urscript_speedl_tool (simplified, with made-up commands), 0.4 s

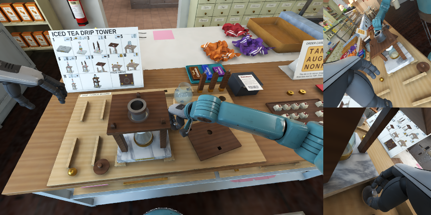R 59 521 334, 0 100 0, -59 0 81, 20, tips 15 29 124, 24 65 125, 7 63 125. L -340 317 279, 0 100 0, -93 0 -36, 66, tips 15 -6 124, 24 -87 125, 6 -87 125. Base. Camera 1320, 0 78 63, 100 0 0

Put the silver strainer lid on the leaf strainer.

right: speedl(in_tool([0.000, 0.000, 0.000, 0.00, 0.00, 0.00]), a=5)
right: rq_move(236)
right: set_thumb([0.000, 0.013, 0.000])
right: set_index([0.000, -0.016, 0.000])
right: set_middle([0.000, -0.008, 0.001])
left: speedl(in_tool([0.000, 0.000, 0.000, 0.00, 0.00, 0.00]), a=5)
left: rq_move(79)
left: set_thumb([0.000, 0.000, 0.000])
left: set_index([0.000, 0.000, 0.000])
left: set_middle([0.000, 0.000, 0.000])
set_base([0.000, 0.000, 0.000])
